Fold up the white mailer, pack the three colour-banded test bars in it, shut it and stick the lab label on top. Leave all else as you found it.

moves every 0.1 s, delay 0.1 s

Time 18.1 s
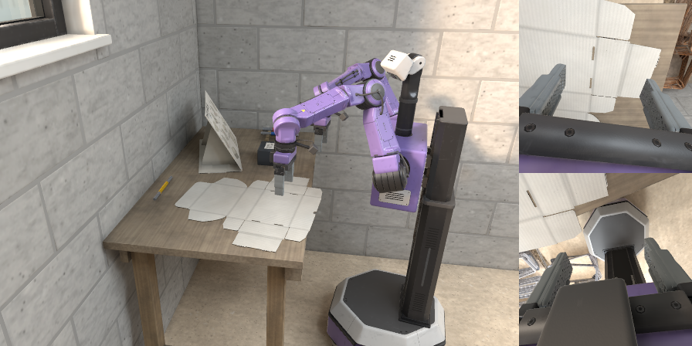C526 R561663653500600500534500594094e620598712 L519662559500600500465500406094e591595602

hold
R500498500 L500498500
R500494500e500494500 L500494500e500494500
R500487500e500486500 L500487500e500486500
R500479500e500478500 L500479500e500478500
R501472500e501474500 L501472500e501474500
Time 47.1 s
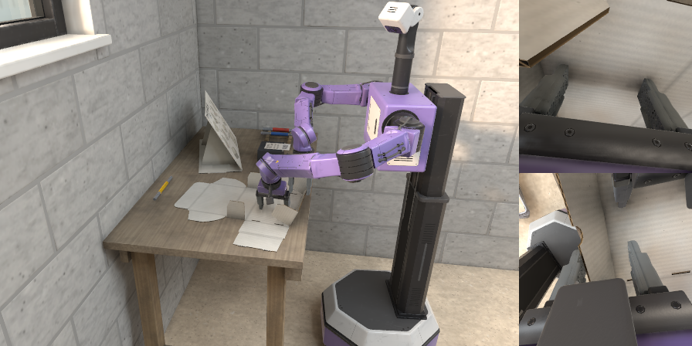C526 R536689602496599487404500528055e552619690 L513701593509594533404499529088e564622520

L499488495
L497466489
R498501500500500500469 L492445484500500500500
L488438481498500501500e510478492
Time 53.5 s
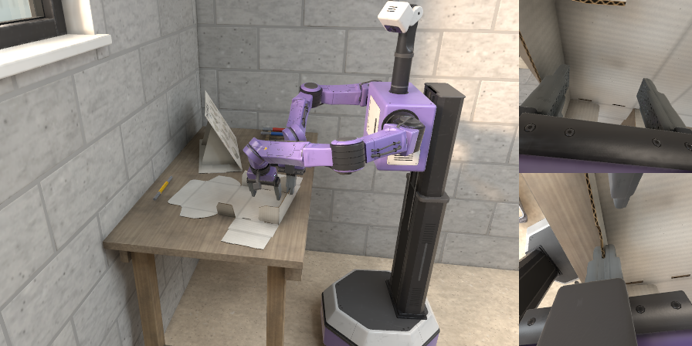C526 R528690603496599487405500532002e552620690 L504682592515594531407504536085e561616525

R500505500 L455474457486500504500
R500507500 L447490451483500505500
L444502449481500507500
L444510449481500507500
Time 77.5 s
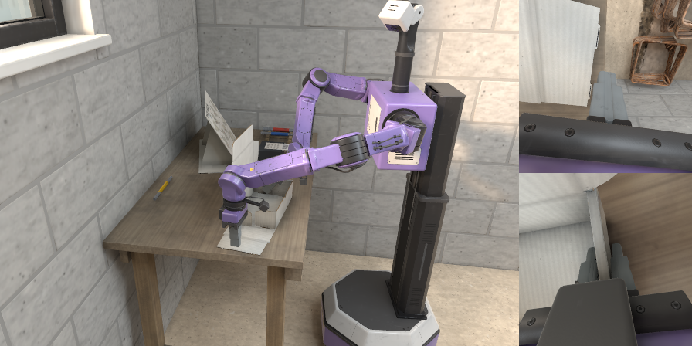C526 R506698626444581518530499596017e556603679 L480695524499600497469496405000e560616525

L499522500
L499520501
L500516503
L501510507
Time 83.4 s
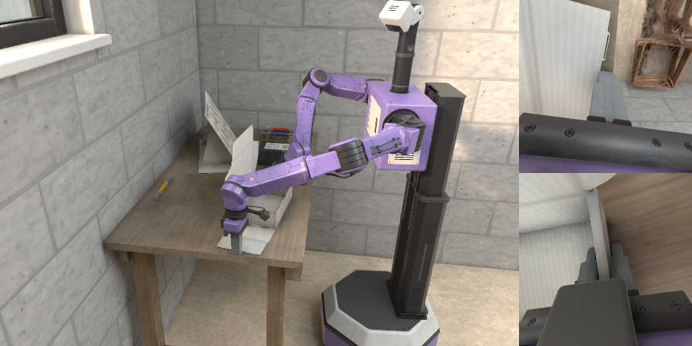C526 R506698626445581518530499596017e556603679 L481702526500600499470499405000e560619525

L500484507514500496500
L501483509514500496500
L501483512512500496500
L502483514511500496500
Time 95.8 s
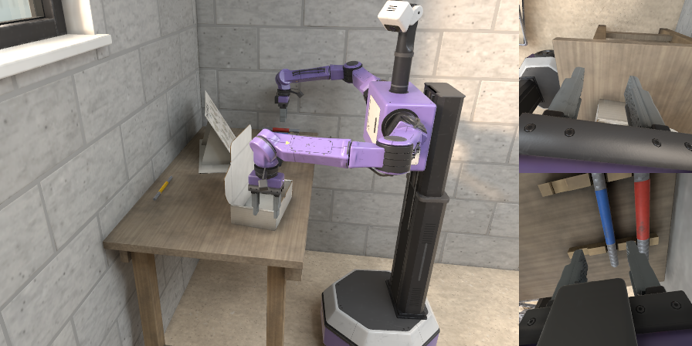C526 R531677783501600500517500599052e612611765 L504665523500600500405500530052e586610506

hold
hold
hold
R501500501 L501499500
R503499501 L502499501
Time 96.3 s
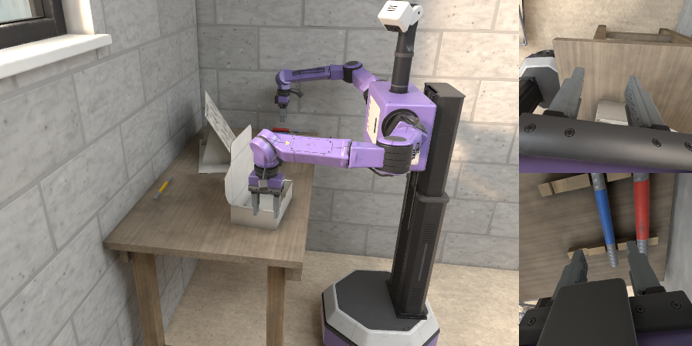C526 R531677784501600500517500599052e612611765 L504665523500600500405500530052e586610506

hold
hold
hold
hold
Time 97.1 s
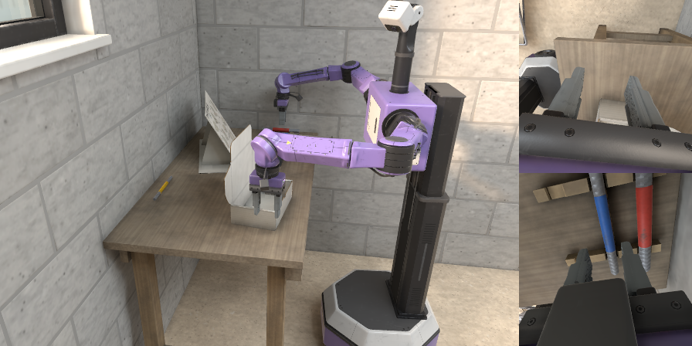C526 R528686784500600500516500599040e606610764 L504665523500600500405500530052e586610506

R493539502
R497531501
R500520501
R500510500
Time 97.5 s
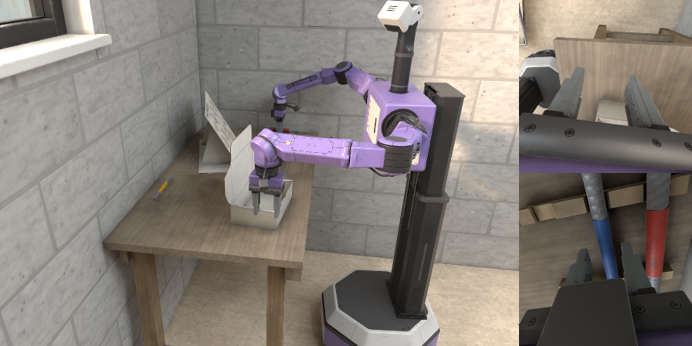C526 R527698785500600500516500599040e601611762 L504665523500600500405500530052e586610506

hold
R500501500
hold
hold
R500500500500500500460
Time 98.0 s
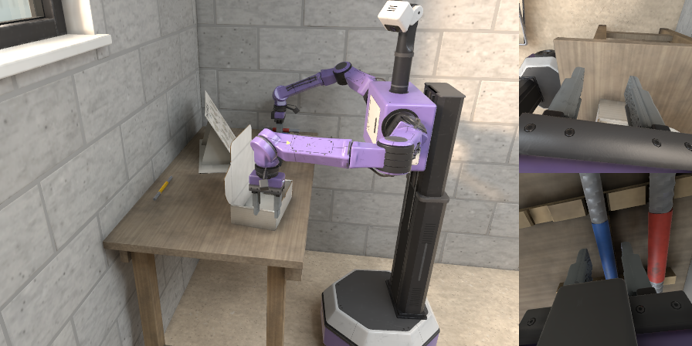C526 R527698785500600500516500599040e601612762 L504665523500600500405500530052e586610506

hold
hold
hold
Re503504501
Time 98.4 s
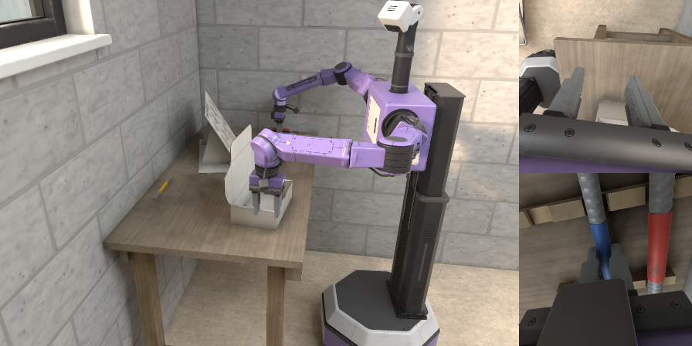C526 R527698785500600500516500599015e601612762 L504665523500600500405500530052e586610506

Re505511503
hold
Re507512503
Re505513503
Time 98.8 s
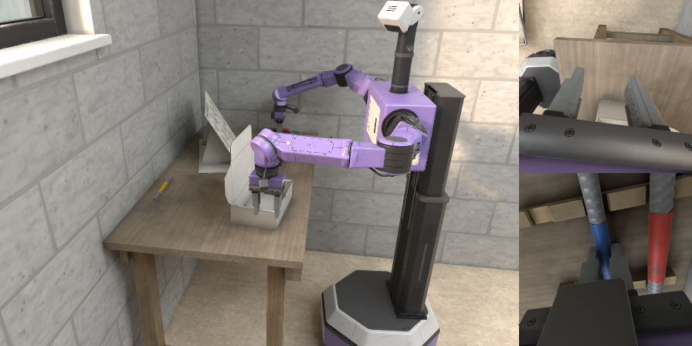C526 R526698785500600500516500599015e602615763 L504665523500600500405500530052e586610506

Re506514503
R500490500
R500472499
R499455491500498500500
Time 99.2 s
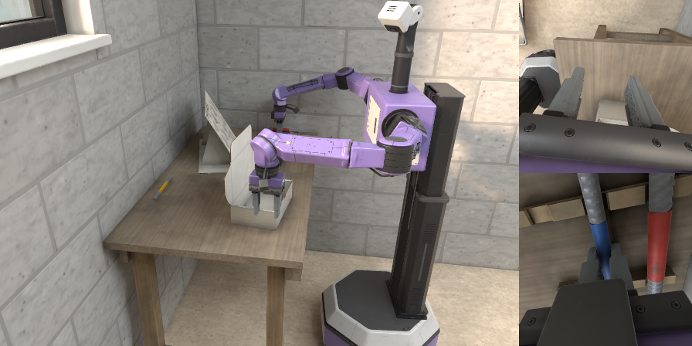C526 R526696785500600500516500599015e605618764 L504665523501600500405500530052e586610506

R500447478501496500500
R499450460501492501500
R498458446502489501500
R497465437502487501500e508497502 L500500500
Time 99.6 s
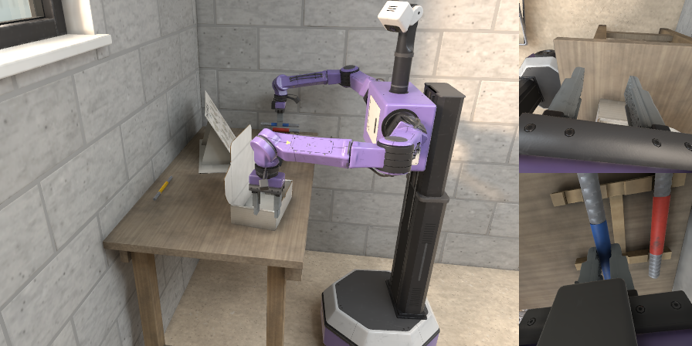C526 R526680775499600501509499600015e610615765 L504665523500600500405500530052e586610506

R497469432502486500500e501497500
R498471430502486500500
R498471429502485501500
R498471429502485501500
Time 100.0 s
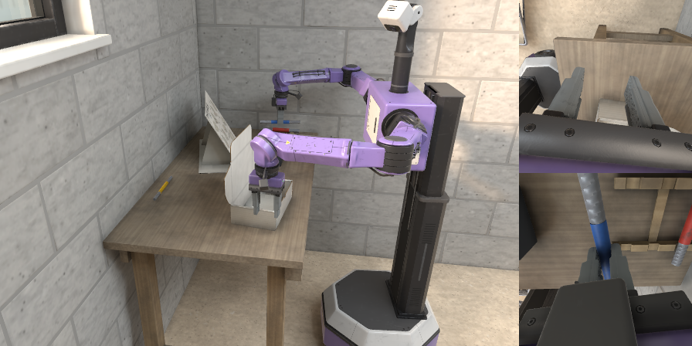C526 R525670752498600504493496600015e609614765 L504665523501600500405500530052e586610506

R498470429501485501500
R498470429501486501500
R497470430502486501500
R497471430502486501500e470479485
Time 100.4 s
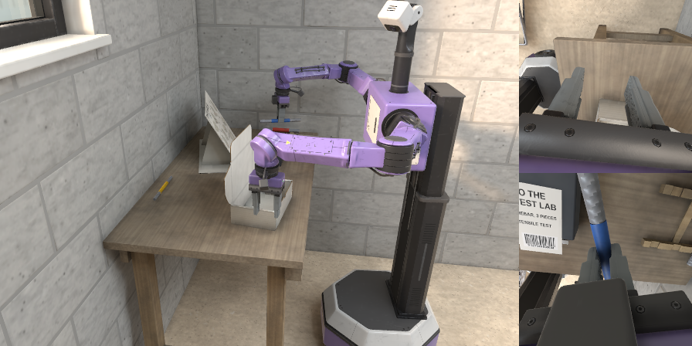C526 R524661729495600506477493597015e602608762 L504665523500600500405500530052e586610506

R498471430502485501500e468478482
R498471429502485501500e466476478
R498471429502485501500e466474475
R498471430502486501500
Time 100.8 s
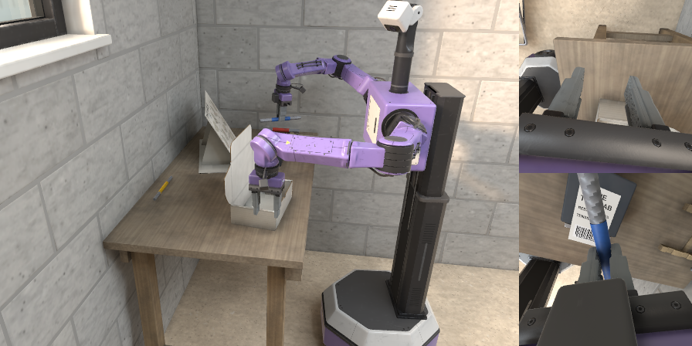C526 R523651706493599508461490592015e591600755 L504665523500600500405500530052e586610506

R498471430502486501500
R498471430502486501500
R498471430502486501500e468474458
R498471430501486501500e470477456
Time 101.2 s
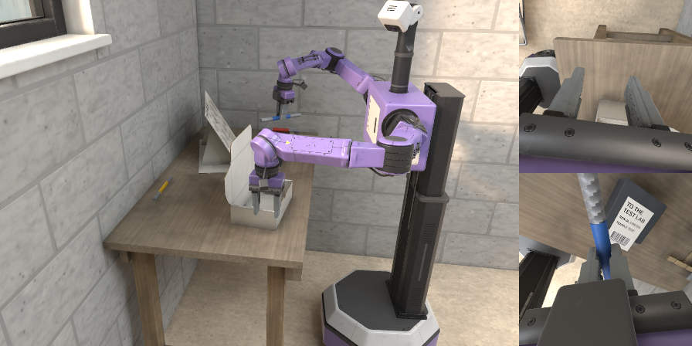C526 R522642683491599509447487584015e580590743 L504665523500600500405500530052e586610506

R498471430501486502500e472479452
R498471430501485502500e475479449
R498471430502485502500e478480445
R498470430502485501500e481482442
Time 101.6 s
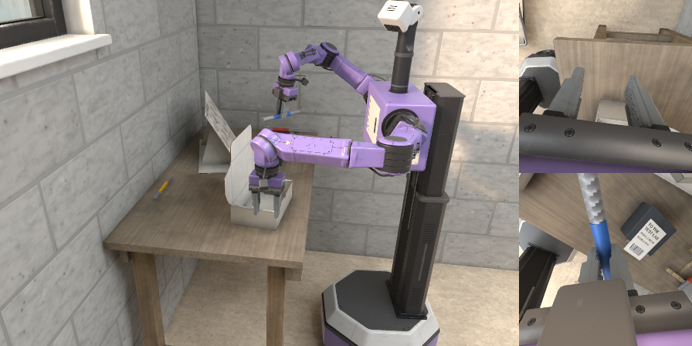C526 R521633660488599509434485574015e571583726 L504665523500600500405500530052e586610506

R497471430502486501500e484484439
R497471430502486502500e488487437
R497471430501486502500e492490435
R498471430501486502500e496493433
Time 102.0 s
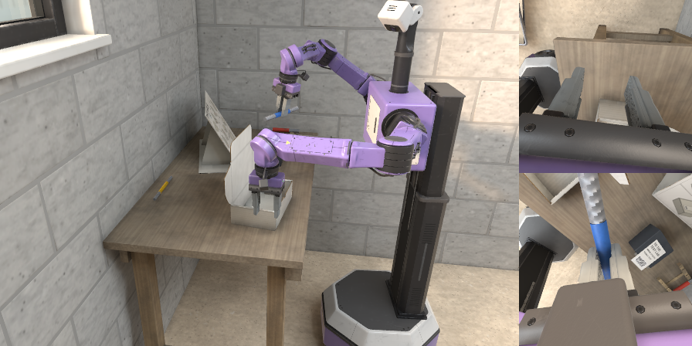C526 R520623637486598510423482561015e566578705 L504665523500600500405500530052e586610506

R498470430501486502500e500496429
R498471430502486502500e505500425
R497471430502485502500e511505420
R498476443502488502500e513508430
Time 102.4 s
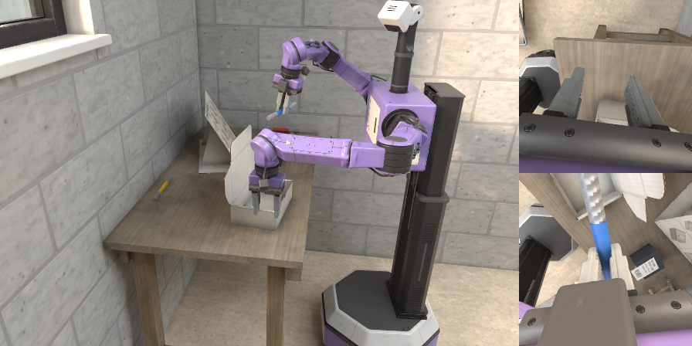C526 R519614613483598510414480548015e567578680 L504665523500600500405500530052e586610506

R499485464e512507456
hold
R499497498499499501500
hold
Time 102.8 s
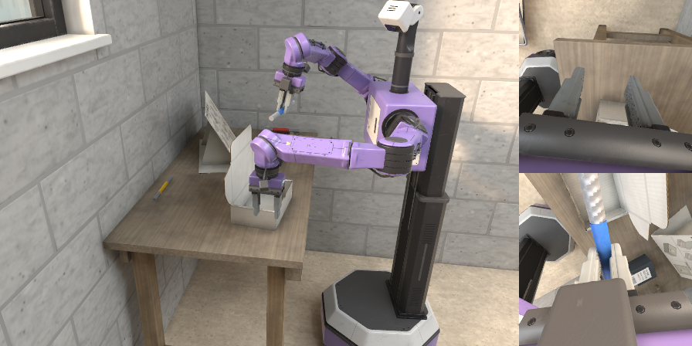C526 R519610604481598509412479542015e570580669 L504665523500600500405500530052e586610506

hold
B500500502
B500500512
B500500529
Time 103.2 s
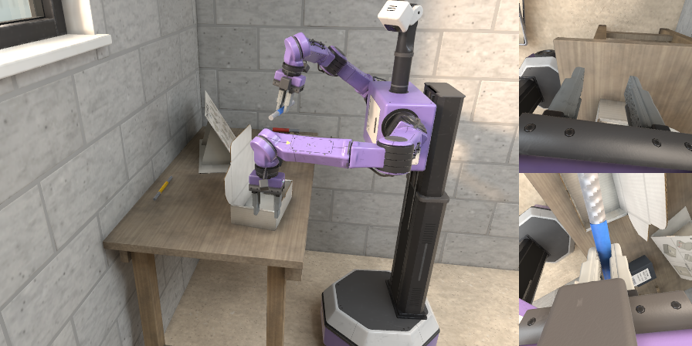C526 R519610603481598508411479541015e569579668 L505665522501600500404500529052e587610505

L502500499 B500500543
R502498498 B500500547
L502500498 B500500538
B500500520
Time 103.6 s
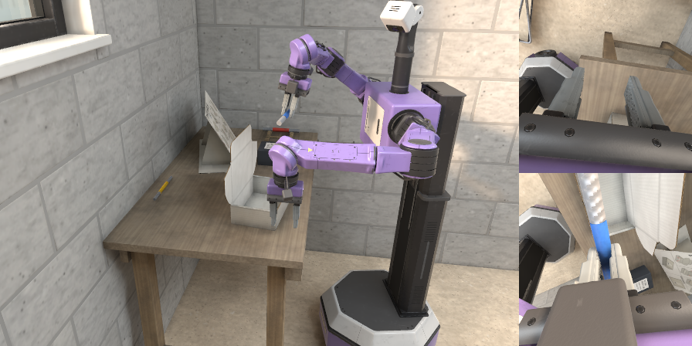C526 R523610588480598506407479529015e565580659 L520665505500600501401500517052e604610500

hold
R498499505 L498498504
hold
hold
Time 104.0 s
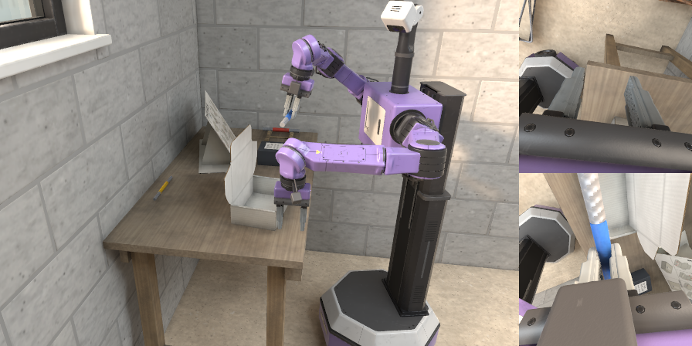C526 R523610588480598506407479529015e565579659 L521665506500600500401500516052e605610499

hold
hold
hold
hold
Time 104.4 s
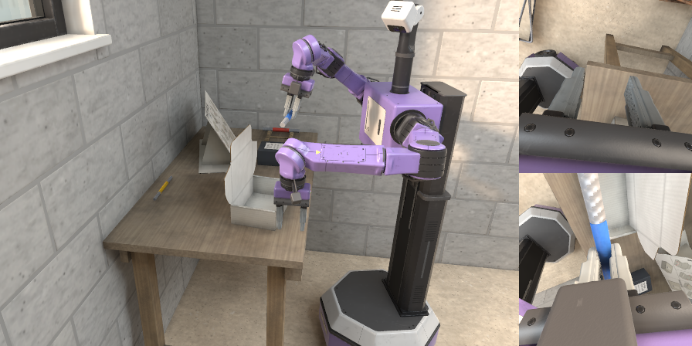C526 R523610587480598506407479529015e565579659 L521665505500600500401500516052e604610500

R493520503
R485542505
R478561507e475524517
R476566509e474529516
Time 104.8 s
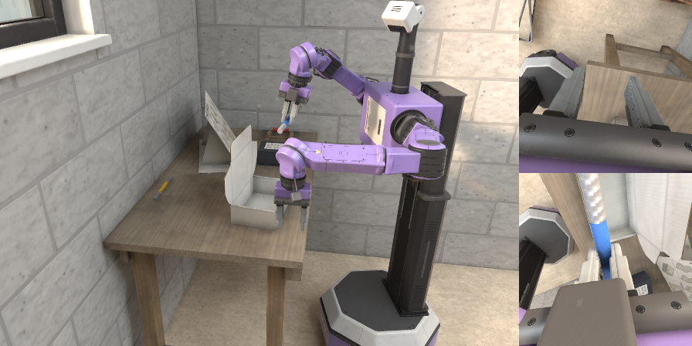C526 R520621588480598506407479529015e561583662 L521665505500600500401500516052e604610499

R476566509e476531514
R477566509e479531511
R478566508e482532508
R477566508e485533506
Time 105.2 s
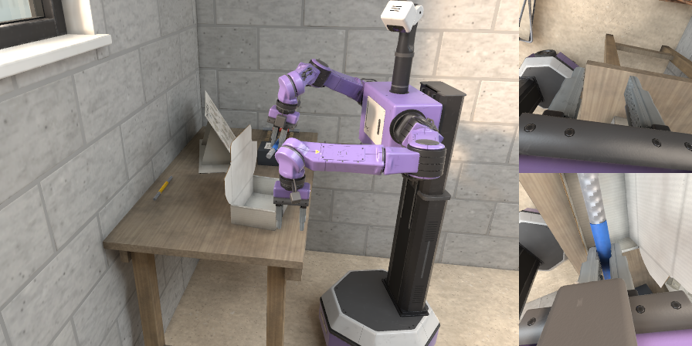C526 R511644591480598506407479529015e553594666 L521665505500600500401500516052e604610499

R477566509e487534504
R476566509e489536502
R476566509e492536501
R478562508e494536498
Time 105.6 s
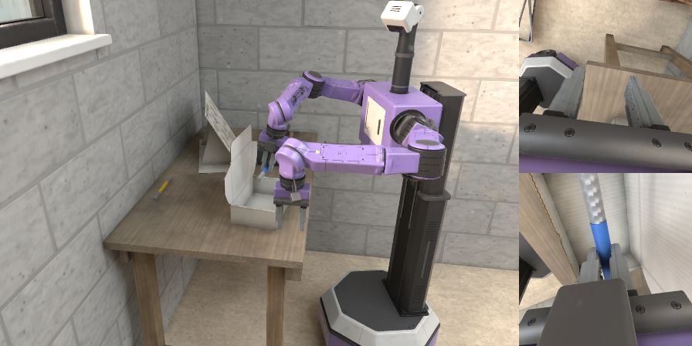C526 R503666594480598506406479529015e549606667 L521665505500600500401500516052e604610499

R485544506
R492523503
hold
hold
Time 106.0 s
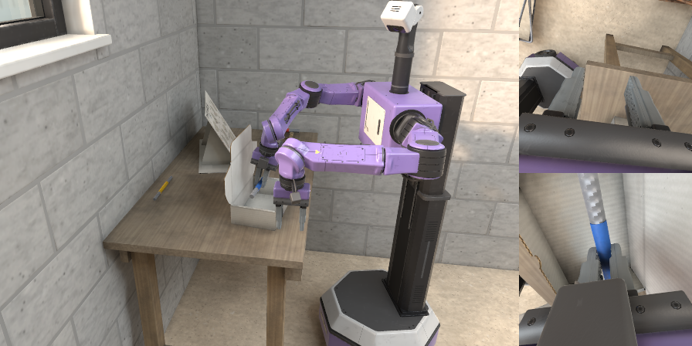C526 R499678596480598506407479529015e548612666 L521665505500600500401500516052e604610499

hold
hold
hold
hold
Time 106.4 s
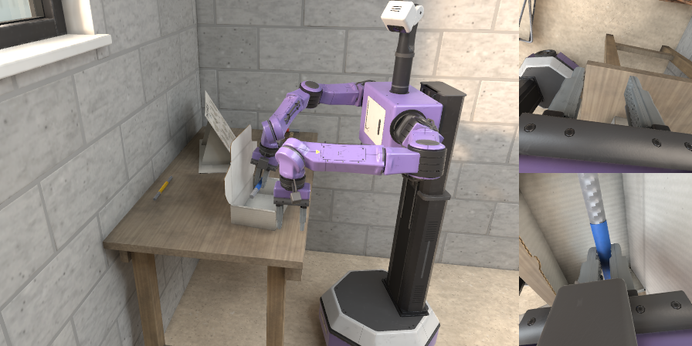C526 R499678596480598506407479529015e548612666 L521665505500600500401500516052e604610500

R501497500
hold
hold
hold
R496521502
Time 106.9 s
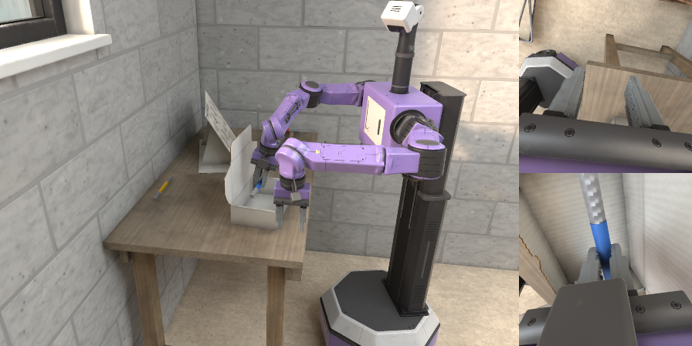C526 R499677595480598506407479529015e548612666 L521665505500600500401500516052e604610500

R492542503
R490556504
R490554504
R492543504e503528493
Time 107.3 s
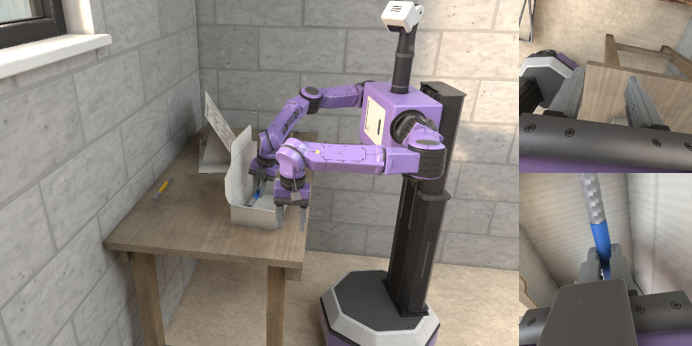C526 R496693596480598506406479529015e549620664 L521665505500600500401500516052e604610499

R495531502
R497517502
hold
hold
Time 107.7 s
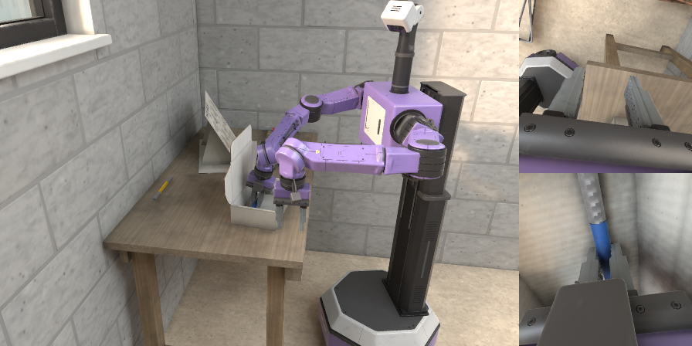C526 R495701597480598506407479529015e550626662 L521665505500600500401500516052e604610499

R500500500
hold
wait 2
R500500500500500500510
R500500501500500500508
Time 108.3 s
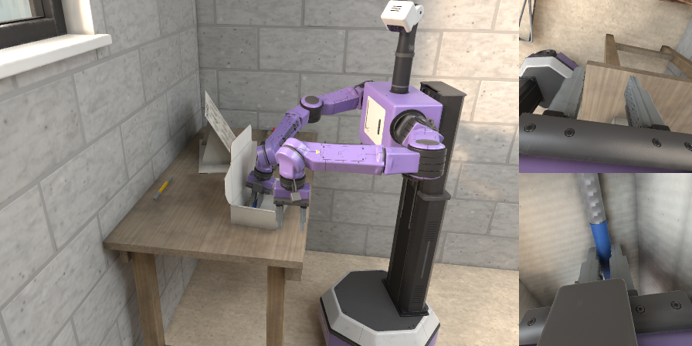C526 R495701597480598506407479529016e550626662 L521665505500600500401500516052e604610500

hold
R500500501
R500487500
R500463500
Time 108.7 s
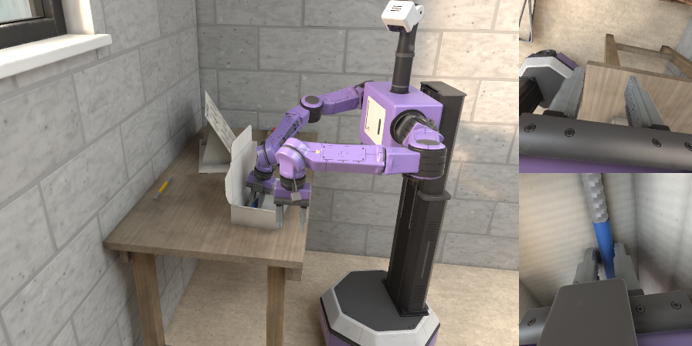C526 R495701597480598506407479529023e550626662 L521665505500600500401500516052e604610499

R501441502
R503430506500499499500e494461518
R511438519501495498500e491463534
R521458538502490497500e488469555
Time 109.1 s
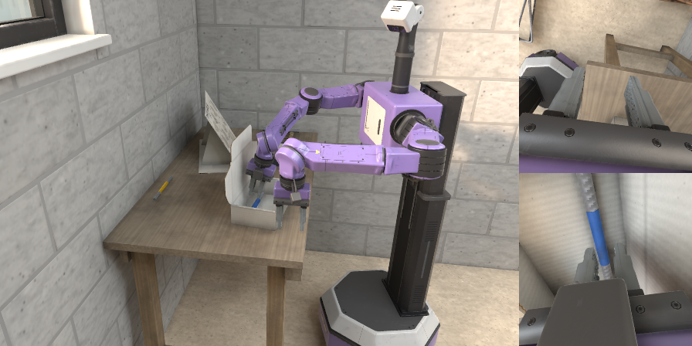C526 R495683598480598506406479528023e548614668 L521665505500600500401500516052e604610500

R531477554502486497500e488474572
R536489564502483496500e493481579
R539494567503482495500e500486578
R540496568503482495500e506490574
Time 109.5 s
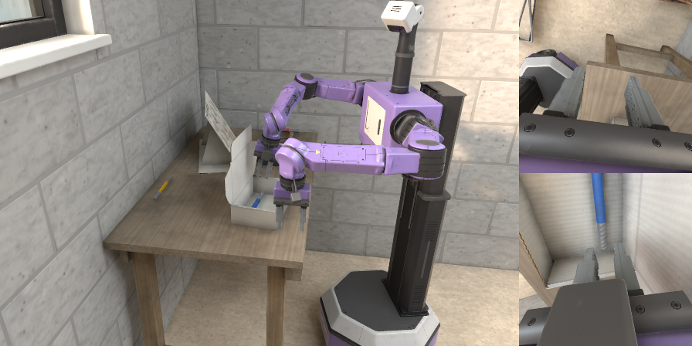C526 R505675615482598504403481513023e545606693 L521665505500600500401500516052e604610500

R539496568504482495500e512494573
R538496569504482495500e518496572
R534497570503482495500e523501569
R529498572503482495500e529506569
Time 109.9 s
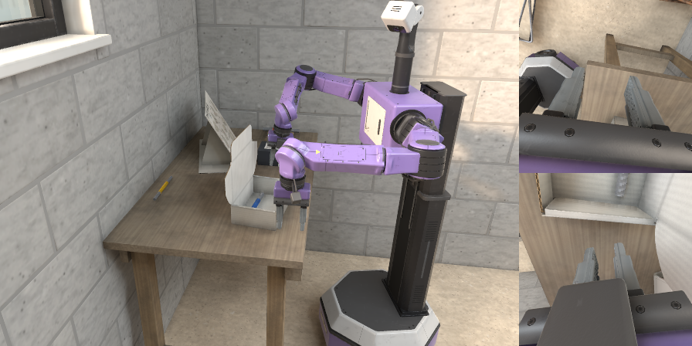C526 R517673637485599504401485491023e550605717 L521665505500600500401500516052e604610500

R523500574503481494500e535509567
R517501576504481495500e540512563
R511502576504481495500e544513558
R506502577504482495500e548515554
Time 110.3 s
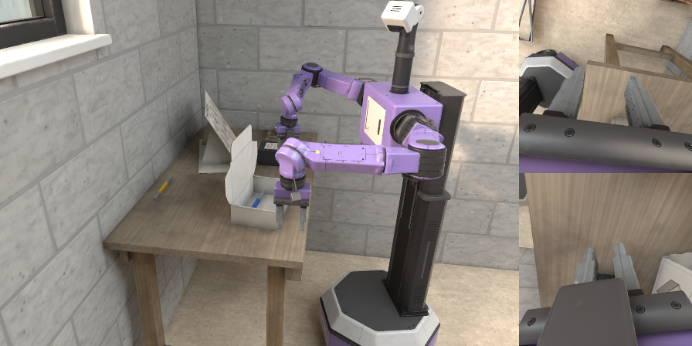C526 R525673662489599504405491470023e563608739 L521665505500600500401500516052e604610500

R503503577503482495500e550516547
R501503578503482495500e551517541
R501504578503482495500
R500503578504482496500
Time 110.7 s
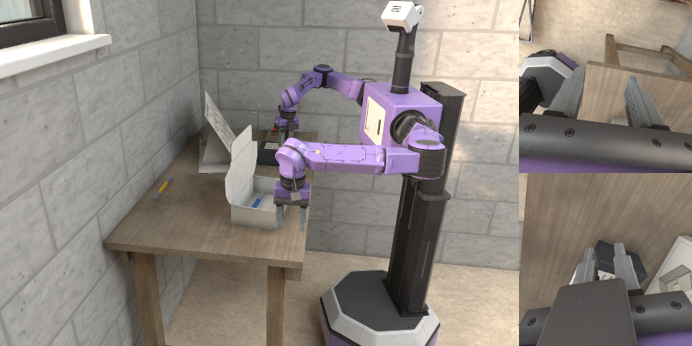C526 R526673687493600505413496451023e580614754 L521665505500600500401500516052e604610500

R500503578504482496500
R500503578504482496500
R500503579503482496500
R500504579503482496500
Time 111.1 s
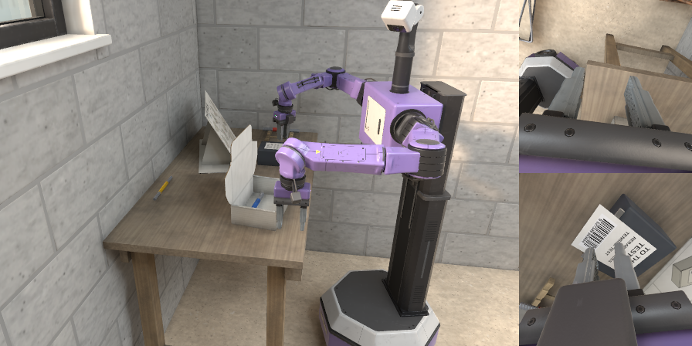C526 R526674712496600507425502434023e595617761 L521665505500600500401500516052e604610499

R500504579503482496500
R500503578503482496500
R500503578503482496500
R500503578503482496500
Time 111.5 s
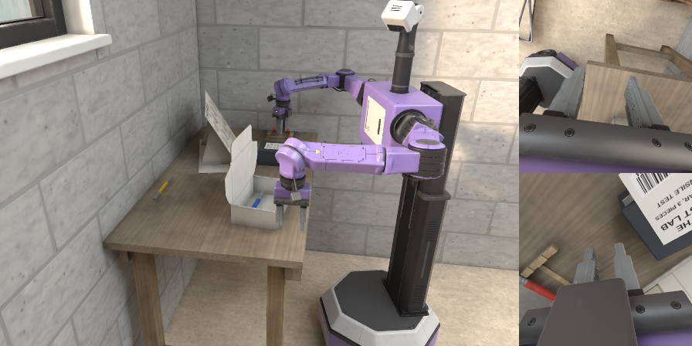C526 R525675738499600509441507420023e605620763 L521665505500600500401500516052e604610499

R500503578503482496500
R500503578503482496500
R500503578504482496500
R500503578504482497500
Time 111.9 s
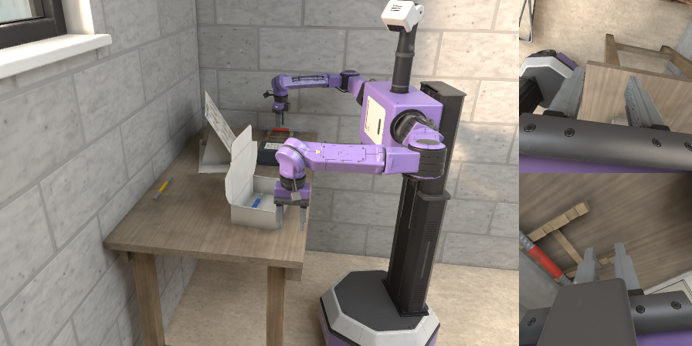C526 R525676764501599512459511409023e608621764 L521665505500600500401500516052e604610499

R499502578504482497500
R499502578503482497500
R499502564503485497500
R500501541
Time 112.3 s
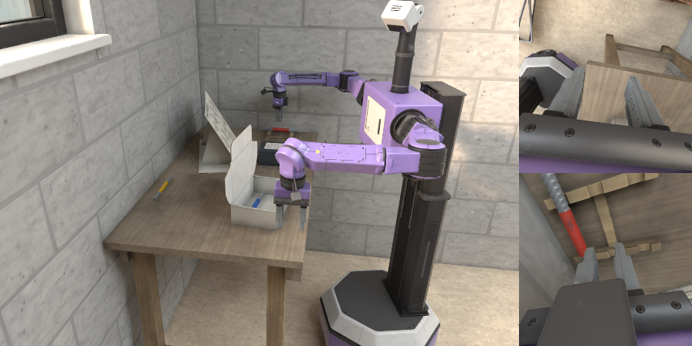C526 R525677790503599515479515403023e605620763 L521665505500600500401500516052e604610499

hold
R500499505501498500500
hold
hold
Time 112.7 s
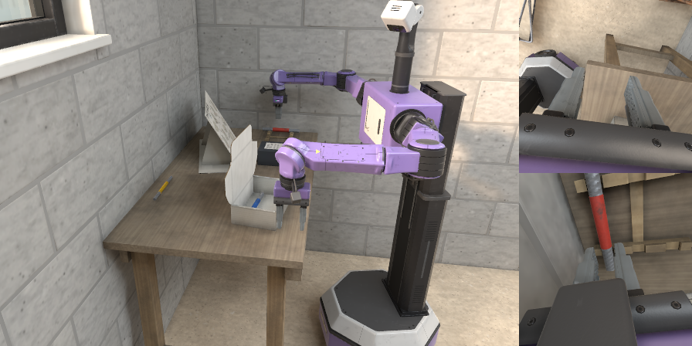C526 R525677797503599516485517403023e604620763 L521665505500600500401500516052e604610500

hold
hold
hold
R506519504500501500522
R511537509501502500500
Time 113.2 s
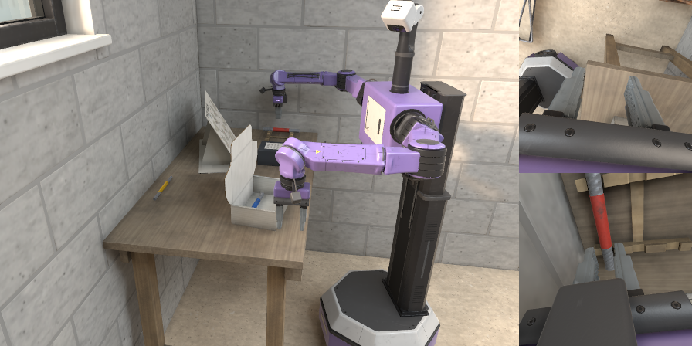C526 R525678797503599517485517403035e604620763 L521665505500600500401500516052e604610500

R513547511
R510544510
R506536507
R503529505
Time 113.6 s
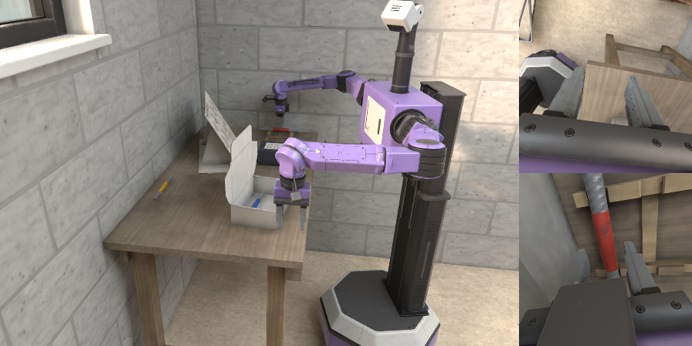C526 R529693800503598517484518403045e605621763 L521665505500600500401500516052e604610500

R502519503
R500510502500500501500
R500503501
hold
